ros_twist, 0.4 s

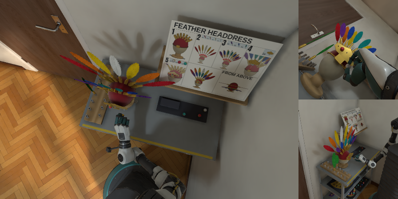R 349 -391 144, 47 -84 -28, 41 -8 91, 6, tips 18 32 106, 18 60 108, 7 45 63, -10 42 56, -22 41 51. Base. Camera 115 -297 1171, 16 -23 -96, -80 -60 1

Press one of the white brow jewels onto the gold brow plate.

twist: {linear: {x: 0.137, y: 0.075, z: 0.070}, angular: {x: -0.59, y: 0.01, z: 0.20}}
gripper: {position: 0.000}
thumb: {thumb_x: 0.000, thumb_y: 0.000, thumb_z: 0.000}
index: {index_x: 0.000, index_y: 0.000, index_z: 0.000}
middle: {middle_x: 0.000, middle_y: 0.000, middle_z: 0.000}
ring: {ring_x: 0.000, ring_y: 0.000, ring_z: 0.000}
little: {little_x: 0.000, little_y: 0.000, little_z: 0.000}
cmd_vel: {linear: {x: 0.000, y: 0.000}, angular: {z: 0.000}}
